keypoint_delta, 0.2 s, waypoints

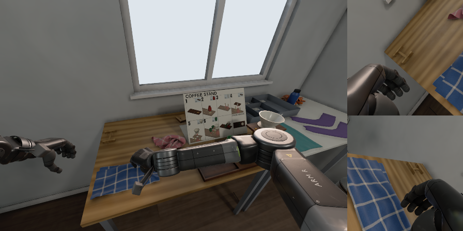R -131 492 330, -13 97 19, -79 -22 58, 44, tips 15 17 124, 21 77 126, 4 76 125, -12 77 122, -28 79 109. L -388 405 297, 0 100 1, -5 1 -100, 45, tips 15 -17 125, 21 -76 125, 4 -77 126, -13 -77 122, -28 -79 109. Base. Camera 1353, 1 55 83, 100 -1 0

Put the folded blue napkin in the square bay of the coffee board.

R484501509504498500500505478t500500500i500500500m501501500l500500500 L497495503498499500500502491t500500500i500500500m501500500r500500500l500500500 B500500500
